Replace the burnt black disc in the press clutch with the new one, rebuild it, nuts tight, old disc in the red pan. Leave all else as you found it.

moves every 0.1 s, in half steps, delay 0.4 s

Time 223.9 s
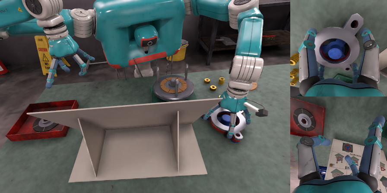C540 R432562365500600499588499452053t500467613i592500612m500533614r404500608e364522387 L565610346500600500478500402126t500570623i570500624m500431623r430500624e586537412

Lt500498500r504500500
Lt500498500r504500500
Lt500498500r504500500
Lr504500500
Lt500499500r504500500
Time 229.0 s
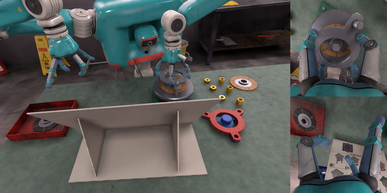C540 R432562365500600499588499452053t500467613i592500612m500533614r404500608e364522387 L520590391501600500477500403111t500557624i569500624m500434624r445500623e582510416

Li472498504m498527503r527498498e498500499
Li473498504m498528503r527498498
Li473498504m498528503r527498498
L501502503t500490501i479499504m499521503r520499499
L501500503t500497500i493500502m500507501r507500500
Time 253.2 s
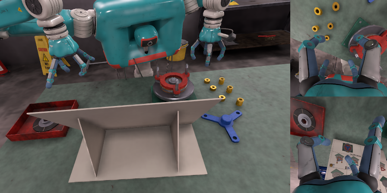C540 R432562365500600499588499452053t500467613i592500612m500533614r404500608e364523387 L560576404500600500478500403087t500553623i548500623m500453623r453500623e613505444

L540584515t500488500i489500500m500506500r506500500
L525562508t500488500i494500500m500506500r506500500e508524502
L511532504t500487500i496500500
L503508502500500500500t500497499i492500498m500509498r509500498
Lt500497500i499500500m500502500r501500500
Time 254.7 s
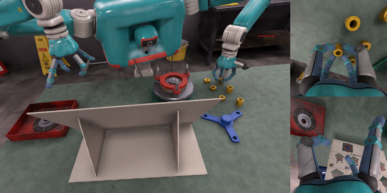C540 R432562365500600499588499452053t500467613i592500612m500533614r404500608e364523387 L583611411500600500478500403027t500521623i519500623m500481623r481500623e626524458

Lt500494497i489500495m500510495r510500495
Lt500491494i484500492m500516491r515500492
Lt500490495i484500492m500516492r516500492
L500494500
L497470501
L491442499
L466420494
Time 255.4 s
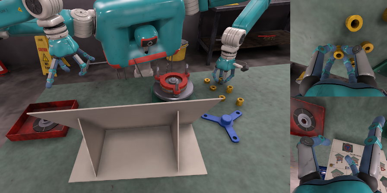C540 R432562365500600499588499452053t500467613i592500612m500533614r404500608e364523387 L583613411500600500478500403019t500517623i516500623m500485623r484500623e626525457

L441408490e479454476
L422408486e469450458
L411414484e462454447
L407418484
L405420483
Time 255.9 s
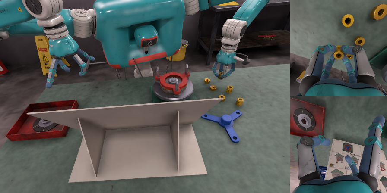C540 R432562365500600499588499452053t500467613i592500612m500533614r404500608e364523387 L580602410500600500478500403018t500517623i516500623m500485623r484500623e625520458

L401432483500500500500
L399452482
L413482485e438480440
L438504491
L470508496
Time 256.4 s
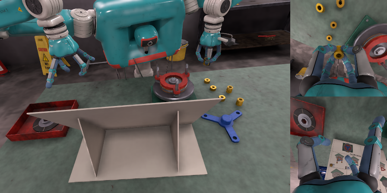C540 R432562365500600499588500452053t500467613i592500612m500533614r404500608e364523387 L556579406500600500477500403018t500517623i516500623m500485623r484500623e614507444

L491502499
hold
hold
L502506501
L503516502
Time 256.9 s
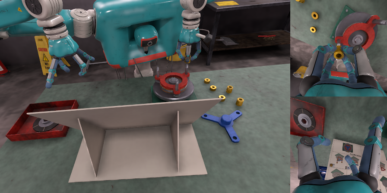C540 R432562365500600499588499452053t500467613i592500612m500533614r404500608e364523387 L537575402500600500477500403018t500517623i516500623m500485623r484500623e600503431

L502522504
L501526503
L499538502
L499546502
L499542502
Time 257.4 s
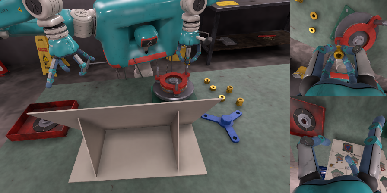C540 R432562365500600499588499452053t500467613i592500612m500533614r404500608e364523387 L537578402500600500477500403018t500517623i516500623m500485623r484500623e600504430

L501530503
L499514502
L500504500
L500498500
hold
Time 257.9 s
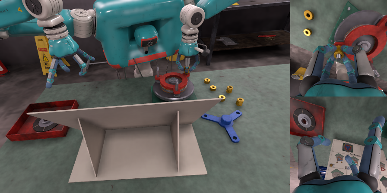C540 R432562365500600499588499452053t500467613i592500612m500533614r404500608e364523387 L537589402500600500477500403018t500517623i516500623m500485623r484500623e600510427

Lt500493497i489500495m500511495r511500495
Lt500498499i496500499m500504499r504500499
L499496502t500501500i501500500m500499500r499500500
Lt500502500i502500500m500498500r498500500
L501496503t500503500i503500500m500497500r497500500
L501492503t500504500i504500500m500496500r496500500
L500482500t500506500i507500500m500492500r492500500
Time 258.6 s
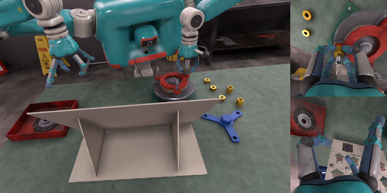C540 R432562365500600499588499452053t500467613i592500612m500533614r404500608e364522387 L537590402500600500477500403020t500517623i517500623m500484623r484500623e600511426

L500458500t500505500
L504436498r495500500
L529430482e515468533
L560440466e528476543
L585472451i501500500e537504539
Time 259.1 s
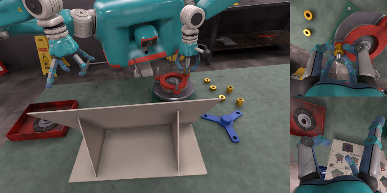C540 R432562365500600499588499452053t500467613i592500612m500533614r404500608e364523387 L537587402500600500477500403032t500523623i522500623m500478623r478500623e600510427

L598506442e537526527
L599532440
L594548444
L589562448
L585568451
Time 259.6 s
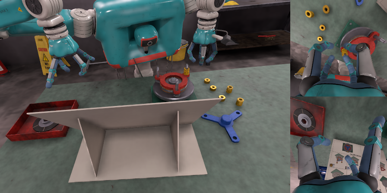C540 R432562365500600499588499452053t500467613i592500612m500533614r404500608e364522387 L552575394500600500478500403037t500525623i525500623m500475623r474500623e606505436

L582572453
L575570456
L557562467
L536550479
L518526490
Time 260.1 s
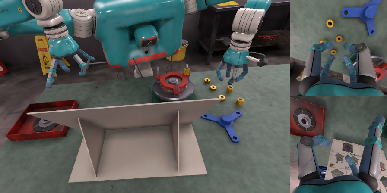C540 R432562365500600499588499452053t500467613i592500612m500533614r404500608e364522387 L577591378500600501478501403037t500525623i526500623m500475623r474500623e613517437

L504506498
hold
hold
hold
hold
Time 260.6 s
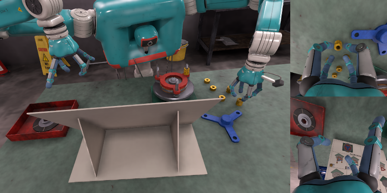C540 R432562365500600499588499452053t500467613i592500612m500533614r404500608e364522387 L589604372500600500478500403037t500525623i526500623m500475623r474500623e613527435

L501518503t500495500i494500500m500506500r505500500
L500538504
L500542504t500495500i494500500r506500500
L501532503t500495500i494500500m500506500r506500500e498512496
L500516504t500495500i494500500m500506500r506500500
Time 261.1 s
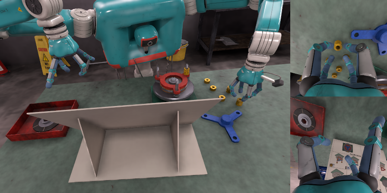C540 R432562365500600499588499452053t500467613i592500612m500533614r404500608e364522387 L588604372500600500478500403037t500525623i526500623m500475623r474500623e613527435

Lt500495500i494500500m500506500r506500500
L499498502i494500500r506500500
Lt500498499i495500498m500505498r504500498
Lt500494497i490500495m500510495r509500495
Lt500490495i484500491m500516492r514500492
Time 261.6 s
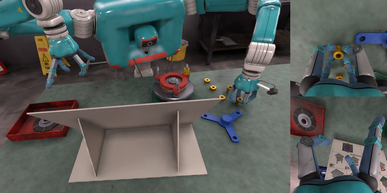C540 R432562365500600499588500452053t500467613i592500612m500533614r404500608e364523387 L589613372500600500478500403021t500517623i518500624m500483624r482500624e613531433

Lt500489494i483500490m500516491r516500491
L499492502i484500491r515500492
L497468501
L491440499t500490495
L464416502
L432406504
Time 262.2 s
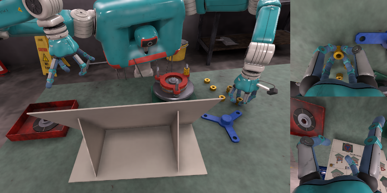C540 R432562365500600499588499452053t500467613i592500612m500533614r404500608e364523387 L589613372500600500478500403018t500516623i516500623m500485623r484500623e613531433

L409412504
L397422504
L393428504e456456469
L390428504e448454466
L388434505
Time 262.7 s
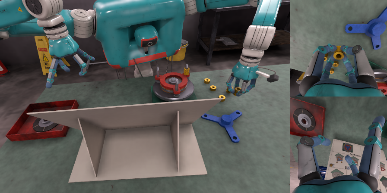C540 R432562365500600499588500452053t500467613i592500612m500533614r404500608e364523387 L581597372500600500478500403018t500516623i516500623m500485623r484500623e612523434

L383446505
L379464504
L380482505
L402500504
L430510505
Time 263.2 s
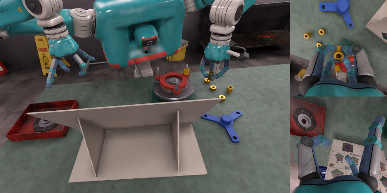C540 R432562365500600499588499452053t500467613i592500612m500533614r404500608e364522387 L551578373500600500477500403018t500516623i516500623m500485623r484500623e599511425

L463508503
hold
hold
hold
L504506498
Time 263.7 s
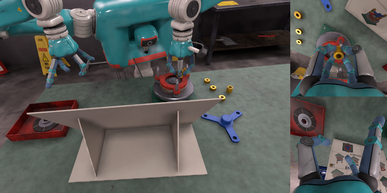C540 R432562365500600499588499452053t500467613i592500612m500533614r404500608e364522387 L523574374500600500478500403018t500516623i516500623m500485623r484500623e580509415

L507516497
L505522499
L502524501
L499536502
L499548502
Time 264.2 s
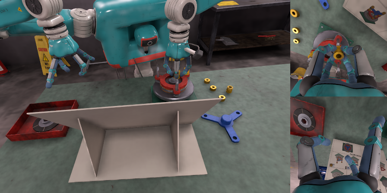C540 R432562365500600499588499452053t500467613i592500612m500533614r404500608e364522387 L522575374500600500478500403018t500516623i516500623m500485623r484500623e580510415

L502546501
L502534501
L502518501
Le497496501
Lt500491495i487501493m500514493r514501493
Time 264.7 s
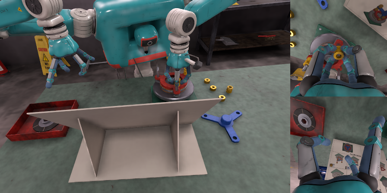C540 R432562365500600499588499452053t500467613i592500612m500533614r404500608e364522387 L523585374500600500477500403018t500516623i516500623m500485623r484500623e580515413

Lt500490495i485501492m500515492r515501492
Lt500492497i489501495m500512495r511501495
L500498500t500497499i496500498m500504498r504500498
L500496500t500501500i501500500m500499500r499500500
Lt500502500i502500500m500498500r498500500
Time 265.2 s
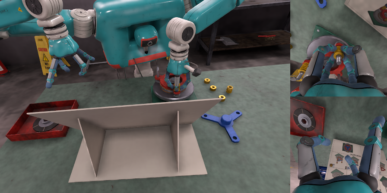C540 R432562365500600499588499452053t500467613i592500612m500533614r404500608e364523387 L523590374500600500478500403018t500516623i516500623m500485623r484500623e580516412

L500496500t500503500i503500500m500497500r497500500
L500492500t500504500i504500500m500496500r496500500
L500482500t500507500i508500500m500492500r492500500
L499460502r494500500
L502440504t500504500
L528430512
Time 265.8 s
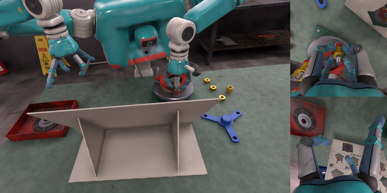C540 R432562365500600499588499452053t500467613i592500612m500533614r404500608e364523387 L523590374500600500478500403024t500519623i518500623m500481624r481500623e579516412

L557434518
L586460528
L603488534500500500500
L609506535
L609514535
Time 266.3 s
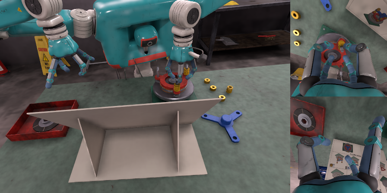C540 R432562365500600499588499452053t500467613i592500612m500533614r404500608e364523387 L527577375500600500477500403038t500525623i525500623m500474624r475500623e582510416

L605530535
L599546534e560518559
L592560529
L584568527
L580574527
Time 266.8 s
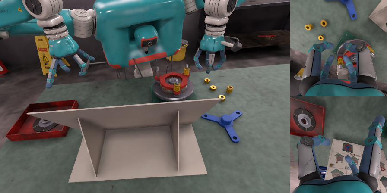C540 R432562365500600499588499452053t500467613i592500612m500533614r404500608e364523387 L555576383500600499478499403038t500525623i526500623m500474624r475500623e604509431

L576570525
L558560521
L537548513
L516526505
L503506502
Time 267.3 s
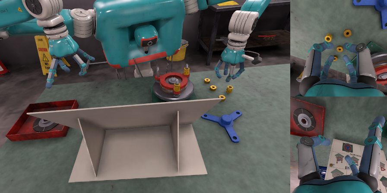C540 R432562365500600499588499452053t500467613i592500612m500533614r404500608e364522387 L580595391500600500478500403038t500525623i526500623m500474624r475500623e618517445

hold
hold
L499520502t500496500i495500500m500505500r505500500
L500540504t500495500m500506500
L500542504t500495500i494500500m500506500r506500500
L500532504499500502500t500495500i494500500m500507499r506500500
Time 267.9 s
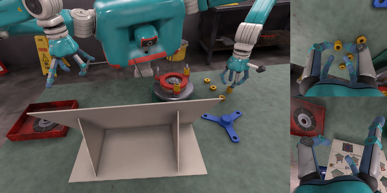C540 R432562365500600499588499452053t500467613i592500612m500533614r404500608e364522387 L587604393500600500478500403038t500525623i526500623m500474624r475500623e622523449

L498516503t500495500i494500500m500506499r506500500
Lt500495500i494500500m500506500r506500500
Lt500495500i494500500m500505500r506500500
L500498500t500498499i496500498m500503498r504500498
Lt500494497i490500495m500509495r509500495
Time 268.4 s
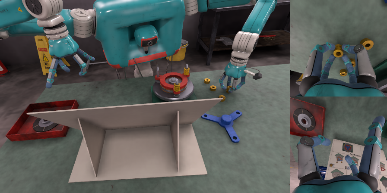C540 R432562365500600499588499452053t500467613i592500612m500533614r404500608e364522387 L587612394500600500477500403026t500520623i520500623m500480624r480500624e622527448

Lt500491494i485500491m500514492r515500491
Lt500490494i484500491m500515492r516500491
L499492502r515500492
L498472503t500491496i485500492e498480503
L492448502
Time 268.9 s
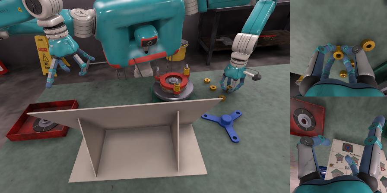C540 R432562365500600499588499452053t500467613i592500612m500533614r404500608e364522387 L587613394499600500477500403019t500516623i516500624m500484623r484500623e622528448

L470424503
L448412506
L428412508
L416418508
L412422508
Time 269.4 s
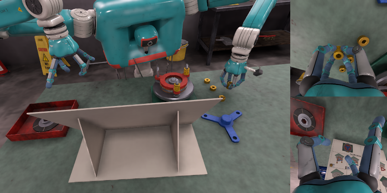C540 R432562365500600499588500452053t500467613i592500612m500533614r404500608e364523387 L585606394499600500478499403018t500516623i516500623m500484622r485500623e622524449

L410424509e459454464
L405430511
L399442509
L392464510
L386480511
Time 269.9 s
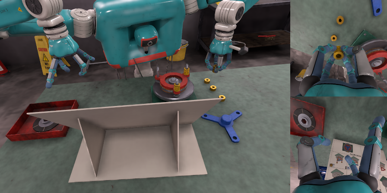C540 R432562365500600499588500452053t500467613i592500612m500533614r404500608e364522387 L564583396499600499477499403018t500516623i516500623m500484622r485500623e616513444

L383490512e416478438
L384496510500500500500
L388498512
L392500512500500500500
L415508510
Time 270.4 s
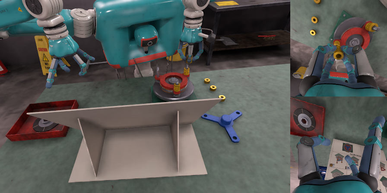C540 R432562365500600499588500452053t500467613i592500612m500533614r404500608e364522387 L535573398499600500477499403018t500516623i516500623m500484622r485500623e600504431

L440514506
L470508503
L492500502
hold
hold
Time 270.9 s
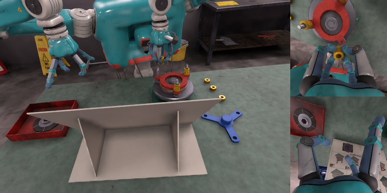C540 R432562365500600499588499452053t500467613i592500612m500533614r404500608e364522387 L507574401500600500477500403018t500516623i516500623m500484622r485500623e576501417

L501506498
L503516495
L502522497
L500526500
L499536502
L501548503t500493497i489500495m500509496r510500495
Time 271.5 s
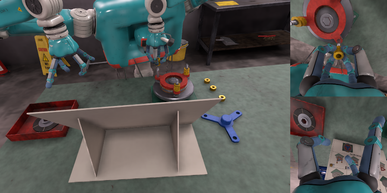C540 R432562365500600499588499452053t500467613i592500612m500533614r404500608e364522387 L505576401500600500477500403018t500516623i516500623m500484622r485500623e572502416

L502544501
L502532501
L500516500i488500494m500511495r513500494
Lt500492496i487500493m500513494r514500493
Li488500494m500512494r512500494
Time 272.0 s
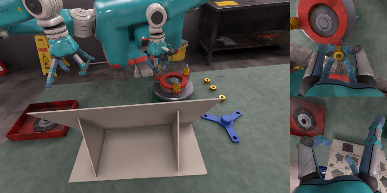C540 R432562365500600499588499452053t500467613i592500612m500533614r404500608e364522387 L505585401499600500477500403018t500516623i516500623m500484622r484500623e571507413

Li487500494m500513494r514500494
Lt500494497i490500495m500510495r511500495
Lt500498499i496500499m500503499r504500499
L502496501t500501500i501500500m500499500r499500500
Lt500502500i502500500m500498500r498500500
L500496500t500503500i503500500m500497500r497500500
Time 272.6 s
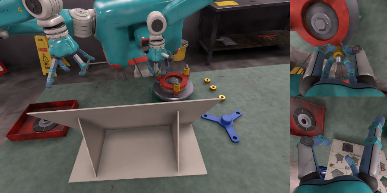C540 R432562365500600499588499452053t500467613i592500612m500533614r404500608e364522387 L505590401500600500477500403019t500516623i516500623m500484623r484500623e571510412

L500492500t500504500i504500500m500496500r496500500
L499482502t500511500i511500500m500489500r488500499
L499460502m500491500r490500499
L504440498m500493500
L525430482i504500500r497500500
L549432464
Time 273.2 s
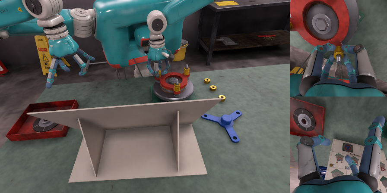C540 R432562365500600499588499452053t500467613i592500612m500533614r404500608e364522387 L506589400500600500477500403027t500520623i520500623m500480623r480500624e571509412

L572460445
L587488433e555510521
L592502429
L593502427
L591502426
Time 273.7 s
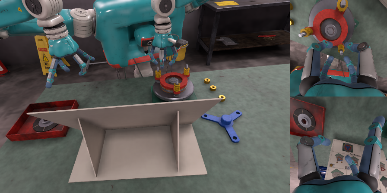C540 R432562365500600499588499452053t500467613i592500612m500533614r404500608e364522387 L513573395499600499477499403044t500529623i529500623m500471623r471500623e577503417

L587506424
L585518425
L581534427
L571554433
L562572439
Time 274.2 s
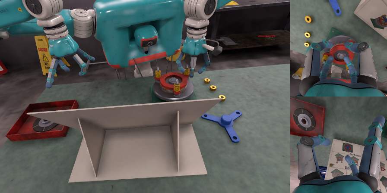C540 R432562365500600499588499452053t500467613i592500612m500533614r404500608e364523387 L538574374499600500477500403045t500529623i529500623m500471623r471500623e591508421

L554580444
L551580449
L539568463
L523552477
L511528490
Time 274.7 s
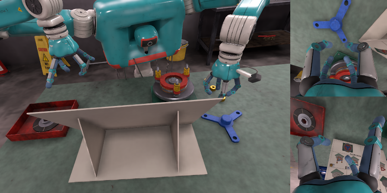C540 R432562365500600499588499452053t500467613i592500612m500533614r404500608e364523387 L558589355500600501477500403045t500529623i529500623m500471623r471500623e593521418

hold
hold
hold
hold
hold
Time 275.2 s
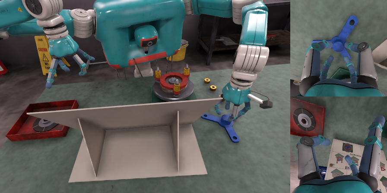C540 R432562365500600499588499452053t500467613i592500612m500533614r404500608e364523387 L566603347500600500477500403045t500529623i529500623m500471623r471500623e589533414

L499516502t500496500i495500500m500505500r504500500
L498536503
L498540503t500496500i495500500m500505500r504500500
L499528502t500496500i495500500m500505500r504500500
L499514502t500496500i495500500m500505500r504500500
Lt500496500i499500500m500505500r504500500
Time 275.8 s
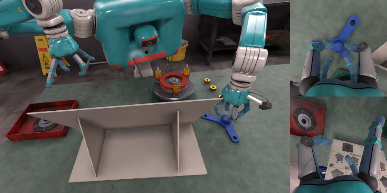C540 R432562365500600499588499452053t500467613i592500612m500533614r404500608e364523387 L566606348500600500477500403041t500527623i527500623m500473623r472500623e589534414

Lt500501500m500500499r505500500
Li500500499m500500499r502500500
Lt500493498i488500496m500510496r508500497
Lt500488495i481500492m500518493r514500493
L499498502t500487495i480500492m500519492r516500492
L499494502
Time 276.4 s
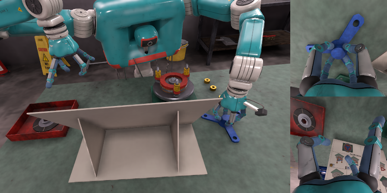C540 R432562365500600499588499452053t500467613i592500612m500533614r404500608e364523387 L566612348500600500477500403034t500524623i525500624m500477623r478500623e588538413

L499472502t500489495i482500492r515500493
L498446503
L492414509t500487494i480500490m500519491r517500492
L483396520t500486494i477500489m500522490r519500491e512432514
L479392527t500484492i475500487m500524488r521500489
L477398531
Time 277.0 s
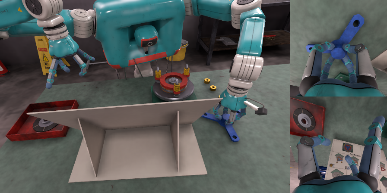C540 R432562365500600500588500452053t500467613i592500612m500533614r404500608e364523387 L566609348500600500478500403030t500522623i523500623m500479623r479500623e589537413

L471404536
L464410544
L451432555
L439456566
L432478571
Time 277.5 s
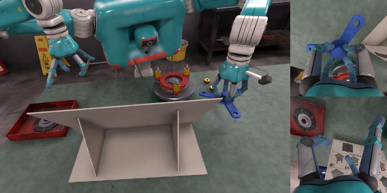C540 R432562365500600499588500452053t500467613i592500612m500533614r404500608e364523387 L561584354500600500477500403030t500522623i522500623m500479623r479500622e592521417

L427488571
L425492571
L423492570e478472498
L422492568
L426496565
